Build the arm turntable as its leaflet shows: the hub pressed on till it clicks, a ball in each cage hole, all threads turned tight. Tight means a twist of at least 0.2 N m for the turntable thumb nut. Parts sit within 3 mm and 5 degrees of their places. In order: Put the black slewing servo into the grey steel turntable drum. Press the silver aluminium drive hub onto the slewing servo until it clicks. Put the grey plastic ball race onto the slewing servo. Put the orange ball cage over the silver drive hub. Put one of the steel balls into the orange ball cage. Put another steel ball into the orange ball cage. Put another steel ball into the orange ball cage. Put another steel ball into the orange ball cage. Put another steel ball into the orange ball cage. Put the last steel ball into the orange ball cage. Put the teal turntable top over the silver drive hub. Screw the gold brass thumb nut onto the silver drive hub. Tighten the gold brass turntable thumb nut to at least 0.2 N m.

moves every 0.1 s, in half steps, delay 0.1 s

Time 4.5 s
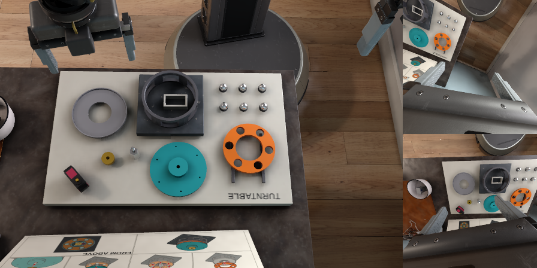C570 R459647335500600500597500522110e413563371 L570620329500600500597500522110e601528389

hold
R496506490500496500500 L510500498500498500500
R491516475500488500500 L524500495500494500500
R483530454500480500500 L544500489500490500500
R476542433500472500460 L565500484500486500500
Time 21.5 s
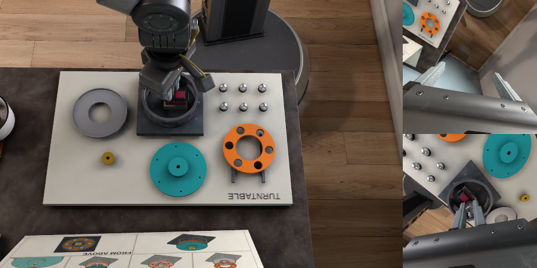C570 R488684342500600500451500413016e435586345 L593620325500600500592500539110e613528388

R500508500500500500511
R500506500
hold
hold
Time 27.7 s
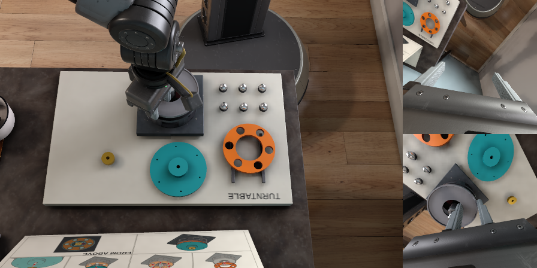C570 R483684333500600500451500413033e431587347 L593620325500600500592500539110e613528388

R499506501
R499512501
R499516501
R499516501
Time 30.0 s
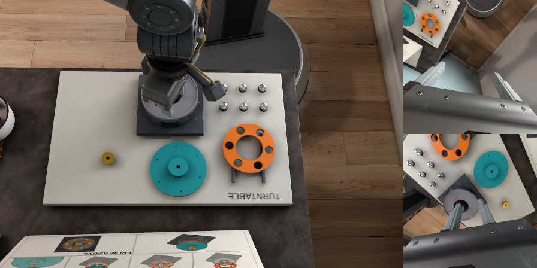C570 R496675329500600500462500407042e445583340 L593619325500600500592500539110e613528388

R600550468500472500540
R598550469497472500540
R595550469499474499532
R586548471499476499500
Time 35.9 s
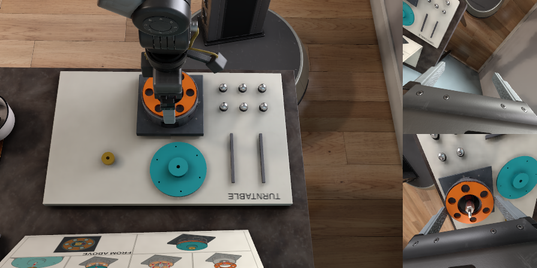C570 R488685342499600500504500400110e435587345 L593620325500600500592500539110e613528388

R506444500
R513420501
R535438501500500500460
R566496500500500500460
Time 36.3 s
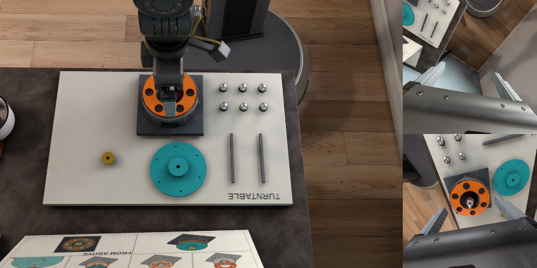C570 R490672342500600499504499400110e436579345 L593620325500600500592500539110e613528388

R589546499503500500460e596524451
R596566498503500500460
R585566498500500500460
R566564500499500499460
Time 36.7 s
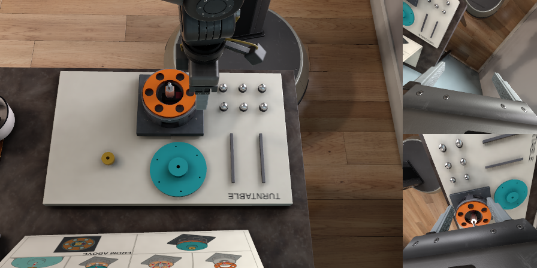C570 R508681341499600501504501400070e456586336 L593620324500600500592500539110e613528388

R542556502
R521548501
R508534500
R503516500
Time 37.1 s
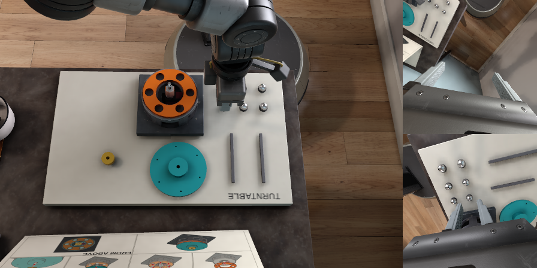C570 R516692341500600500503500400030e463594334 L593620325500600500592500539110e613528388

hold
hold
R500500500
R500502500
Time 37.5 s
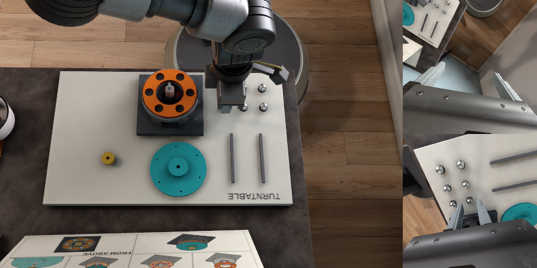C570 R516693342500600500504500400030e463595334 L593620325500600500592500539110e613528388

R499512501
R500522503
R500526503
R500522500
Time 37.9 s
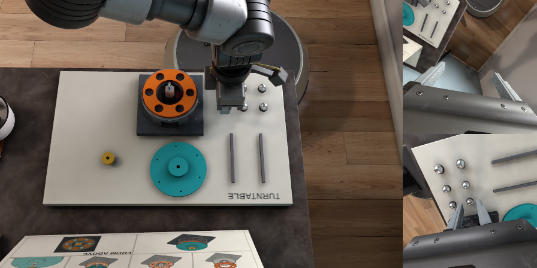C570 R516697342500600500504500400030e464598334 L593620325500600500592500539110e613528388

R499514501
hold
R500500500
R500498500500500500470
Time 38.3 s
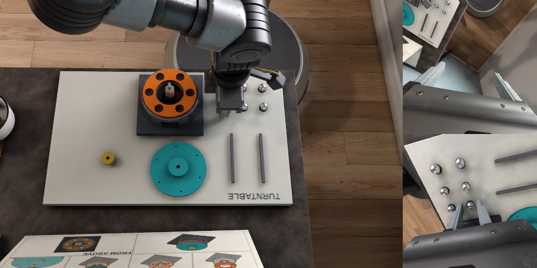C570 R516699342500600500504500400030e464599334 L593620325500600500592500539110e613528388

hold
R500500500
hold
R500498500
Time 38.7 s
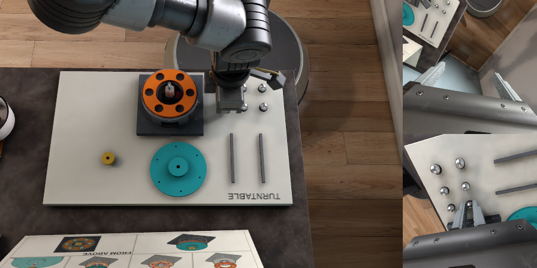C570 R516699342500600500504500400014e464599334 L593620325500600500592500539110e613528388

R500482500
R500462500
R496436502e493446502 Le501500501
R487416502
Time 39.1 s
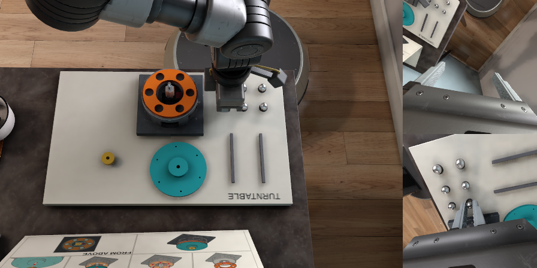C570 R516695342500600500504500400014e463597334 L593620325500600500592500539110e613528388

R469410501
R448416500
R425434500
R409450499
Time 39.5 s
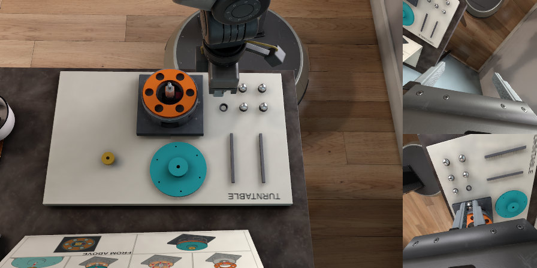C570 R508676342500600499504499400014e450580339 L593620325500600500592500539110e613528388

R401464499e399472550
R400474498
R409488499
R425504500
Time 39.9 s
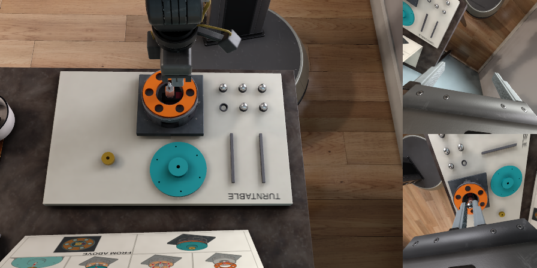C570 R487669342501600500504500400014e429577350 L593620325500600500592500539110e613529388

R450528500
R475550501
R492558500
R499556499
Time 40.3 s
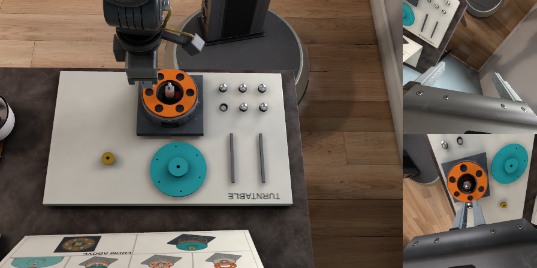C570 R478676342500600500504500400014e424584353 L593620325500600500592500539110e613529388

R500542500
R500530503
R501514501
hold
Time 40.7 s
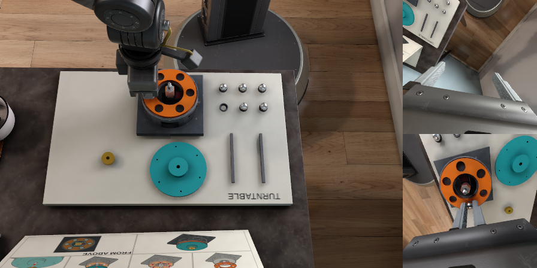C570 R478684342500600500504500400014e425588351 L593620325500600500592500539110e613529388

hold
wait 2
R500500500500500500510
hold
hold
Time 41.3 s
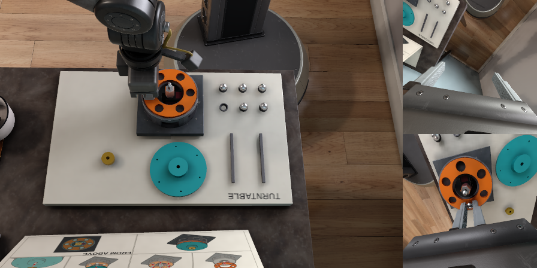C570 R478684342500600500504500400015e425588351 L593620325500600500592500539110e613529388

hold
hold
hold
R500490500
R500474500
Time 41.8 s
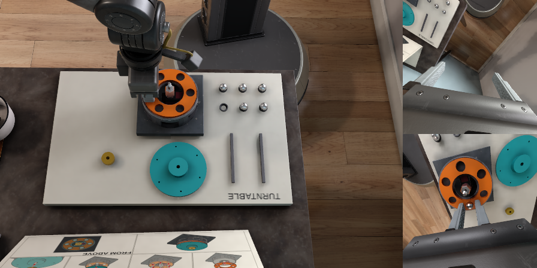C570 R478684342500600500504500400024e425588351 L593620325500600500592500539110e613529388

R510452504e508464500
R526434508
R550440514500500500506
R574466521
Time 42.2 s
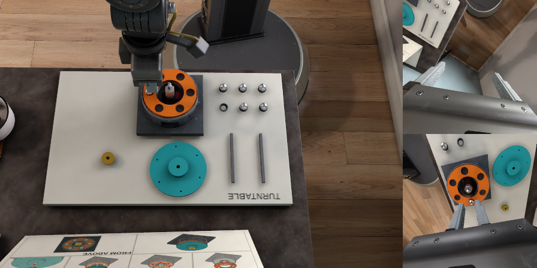C570 R483672343500600499504499400024e428580350 L593620325500600500592500539110e613528388

R591496526
R597516529
R593528528e608510451
R584536528500500500500
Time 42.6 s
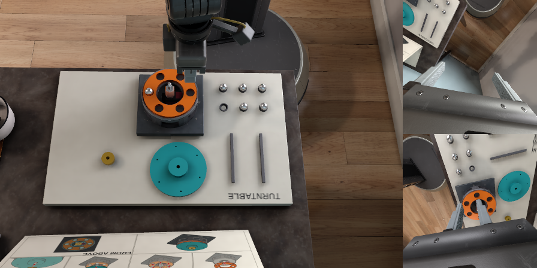C570 R503674349500600500504500400030e449580339 L593620325500600500592500539110e613528388

R568540521
R551546516
R533552509
R520558508
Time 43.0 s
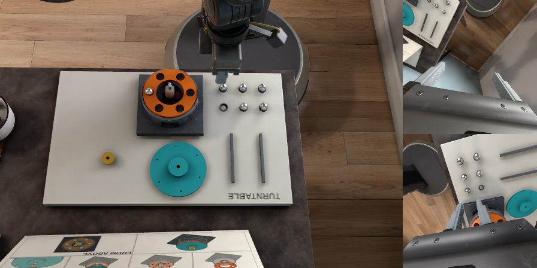C570 R513682352499600500504500400030e461585335 L593620325500600500592500539110e613528388

R510554504
R506544503
R503528500
R500512500
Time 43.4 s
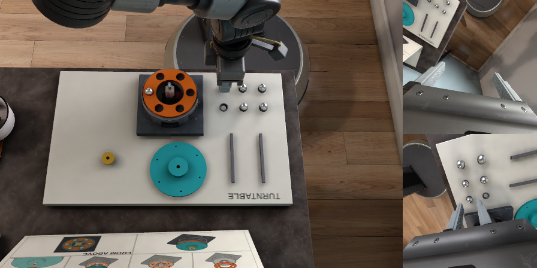C570 R516693353500600500503500400030e466595333 L593620325500600500592500539110e613528388

hold
hold
hold
R500510503
R500522503
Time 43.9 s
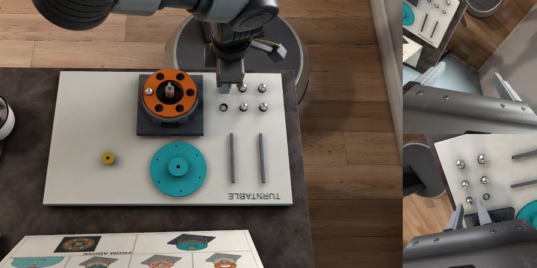C570 R516694352500600500503500400030e466597333 L593620325500600500592500539110e613528388

R500526503
R499524501
R500514500
hold
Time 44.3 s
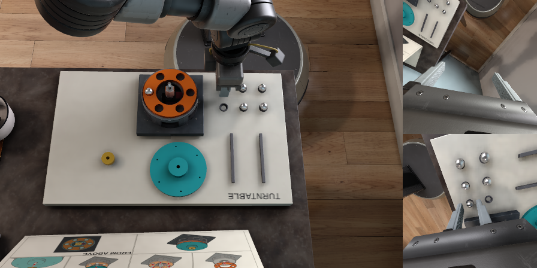C570 R515699353500600500503500400030e466601333 L593620325500600500592500539110e613528388

R501500501
R501500501500500500470
hold
hold
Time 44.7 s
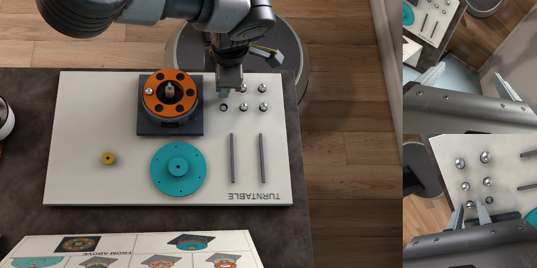C570 R516699353500600500503500400021e466601333 L593620325500600500592500539110e613528388

hold
R499496501
R499482501
R499462499e497460497
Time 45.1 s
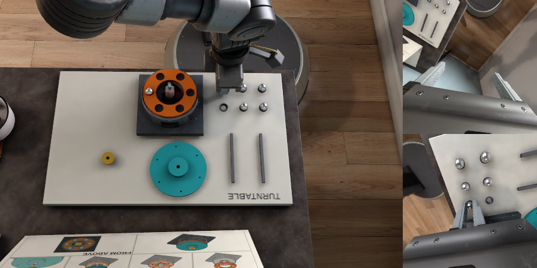C570 R515698353500600500503500400014e466600333 L593620325500600500592500539110e613528388

R490438493
R480420486
R461416477
R444424466
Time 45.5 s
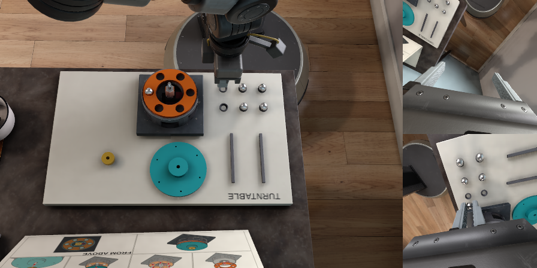C570 R513685351500600499504499400014e459586335 L593620325500600500592500539110e613528388

R430438458
R421448452
R420454448
R422460451e425474544
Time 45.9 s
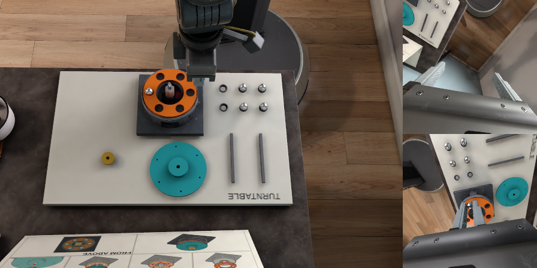C570 R498672342500600500504500400014e440578343 L593620325500600500592500539110e613528388

R431480456e440486537
R444504466
R466532478
R484554490
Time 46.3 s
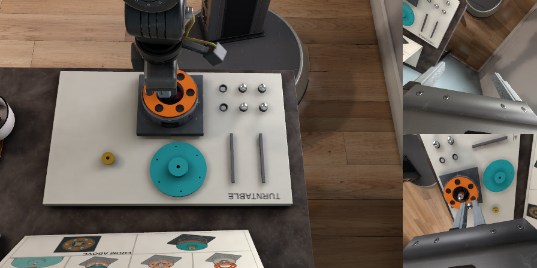C570 R484670334500600500504500400014e430579349 L593619325500600500592500539110e613528388

R497560497
R501556499
R500542500
R499528501
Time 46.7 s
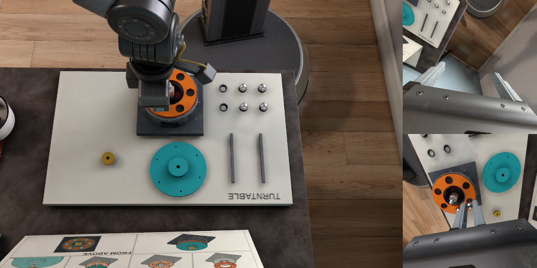C570 R483682333500600500504500400014e431586347 L593620325500600500592500539110e613528388

R499514501
hold
hold
hold
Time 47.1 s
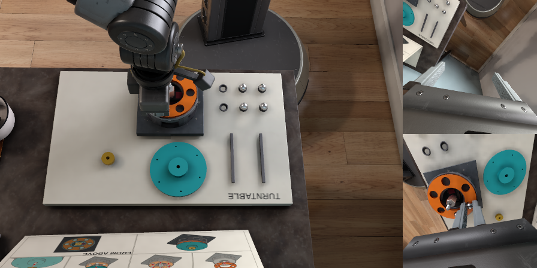C570 R483684333500600500503500400014e431587347 L593620325500600500592500539110e613528388

R501500501500500500510
hold
hold
R500500500
R500490500
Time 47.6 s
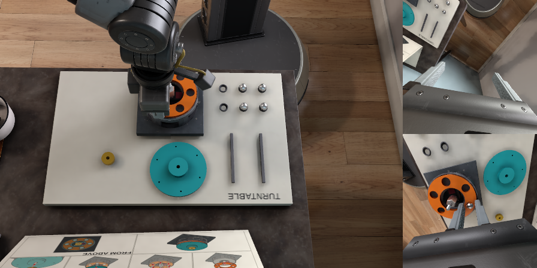C570 R483684333500600500503500400024e431587347 L593620325500600500592500539110e613528388

R500474500
R504450501
R510428501e499450507
R533438506
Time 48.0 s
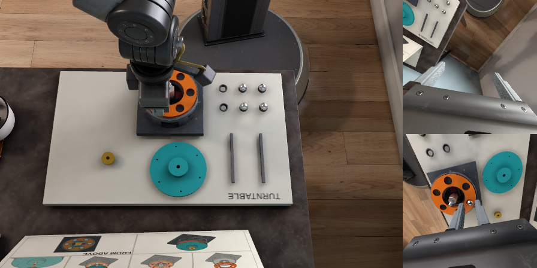C570 R483679333500600500504500400024e431584348 L593620325500600500592500539110e613528388

R565474513
R588510518501500501506
R594532518
R595540519
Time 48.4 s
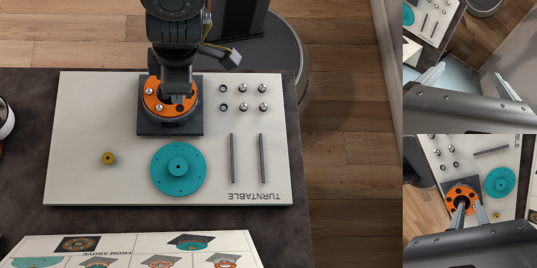C570 R497673336499600500503500400024e445580340 L593620325500600500592500539110e613528388

R592540519e601524464
R590538519
R585538518
R571540515
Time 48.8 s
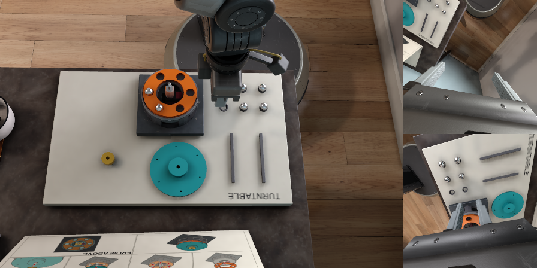C570 R514681339499600500503500400030e461584335 L593620325500600500592500539110e613529388

R551546510
R530546506
R513540504
R504528501
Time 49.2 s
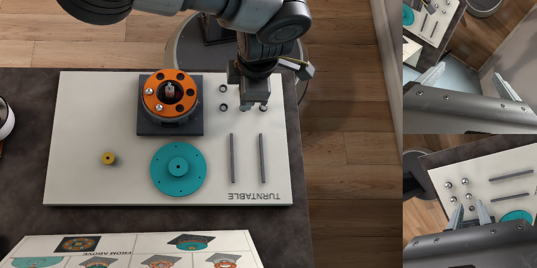C570 R526691341499600500503500400030e474594332 L593620325500600500592500539110e613529388

hold
hold
hold
R499512501
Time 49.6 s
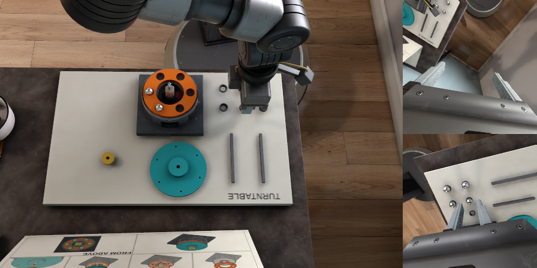C570 R526693341499600500503500400030e474595332 L593620325500600500592500539110e613529388

R497522503
R499526504
R500522500
R500516500
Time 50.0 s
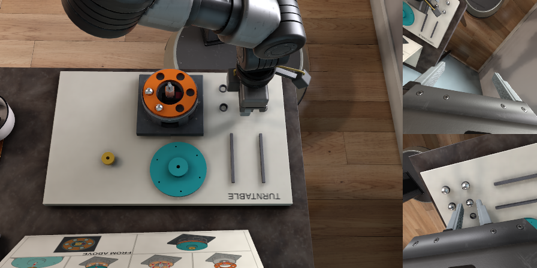C570 R526698342500600500503500400030e475599332 L593620325500600500592500539110e613529388

hold
hold
R500498500499500499470
hold
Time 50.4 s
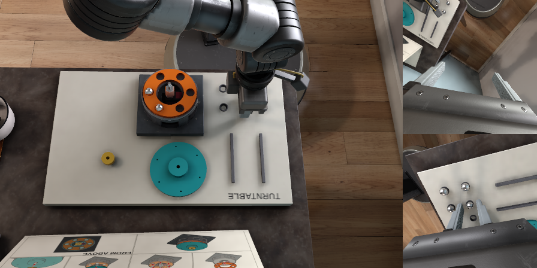C570 R526699342500600500503500400030e475600332 L593620325500600500592500539110e613529388

hold
hold
hold
hold
R500496500
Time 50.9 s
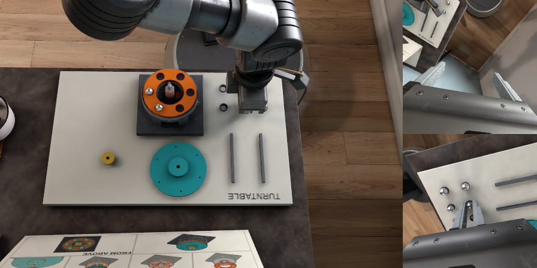C570 R526699342500600500503500400014e474600332 L593620325500600500592500539110e613529388

R499478501
R494456503
R479432505e473442502
R458418509e456430508
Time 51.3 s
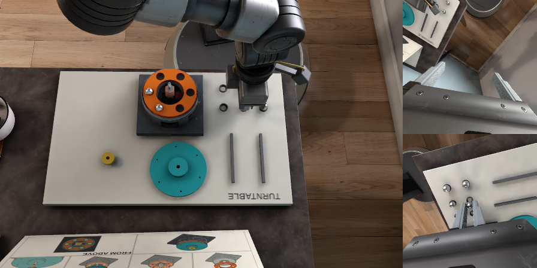C570 R524691342500600499503499400014e472593332 L593620325500600500592500539110e613528388

R431422514
R407440519
R396452519
R390458520
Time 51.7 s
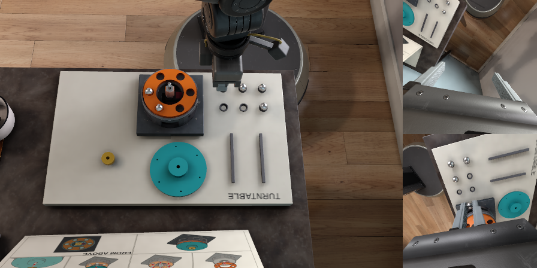C570 R507677346501600499503499400014e453582337 L593620325500600500592500539110e613528388

R393462519
R400470521e394480556
R420496517
R442526511
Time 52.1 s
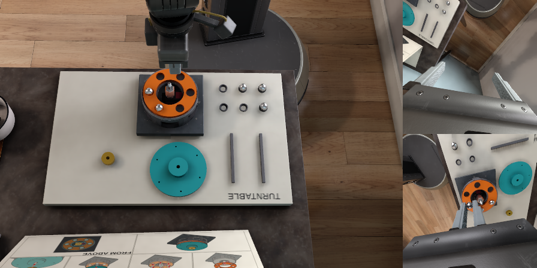C570 R487671350501600499503499400014e431579348 L593619325500600500592500539110e613528388

R470550505
R492558500
R500548500
R500534500
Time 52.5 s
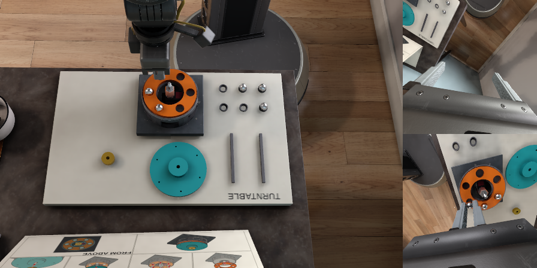C570 R483682350500600500504500400014e429587349 L593620325500600500592500539110e613528388

R500516500
hold
R500500500
hold
hold
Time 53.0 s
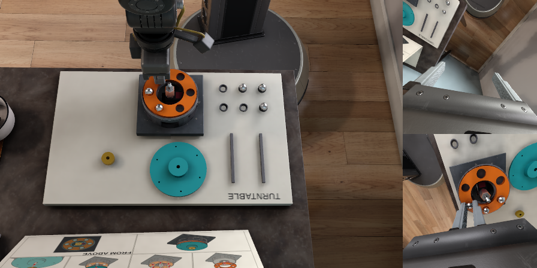C570 R483684350500600500504500400014e429589349 L593620325500600500592500539110e613528388

R500500500500500500510
hold
hold
hold
hold
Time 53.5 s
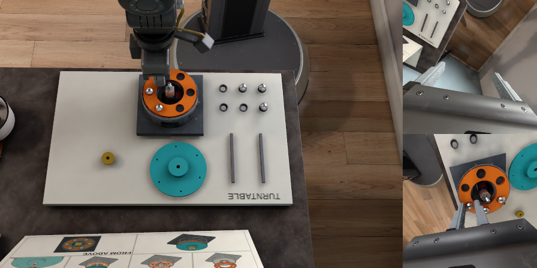C570 R483684350500600500504500400024e428589349 L593620325500600500592500539110e613528388

hold
R500490500
R500472500
R507448501e503458503
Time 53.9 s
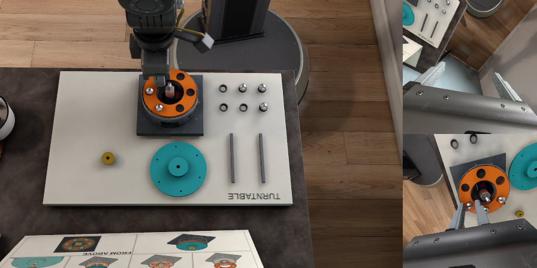C570 R483684350500600500504500400024e428589349 L593620325500600500592500539110e613528388

R517428502e514442500
R540444505500500500506
R571490504
R591532504501500501500
